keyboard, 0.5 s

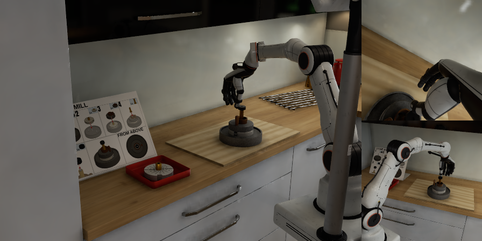R 250 606 2056, 1 100 -1, -52 1 85, 42, tips 26 36 176, 30 100 178, 5 100 178, -18 101 173, -39 104 155. Base. Camera 783, 0 32 95, 100 0 0

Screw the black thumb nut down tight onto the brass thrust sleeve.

> d26 r1 s42 q3 z5 thumb -3 -3 0
